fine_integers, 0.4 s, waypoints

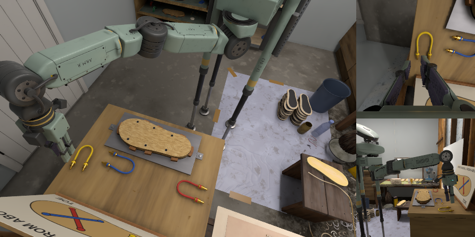R 914 -214 924, 14 2 -99, -41 91 -4, 24. Camera 935 167 1438, -50 -27 -82, -54 84 5
91362,-21392,92351,-6291,29301,-198,2376

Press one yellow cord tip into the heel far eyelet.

90836,-21471,88848,-6350,29769,218,2376
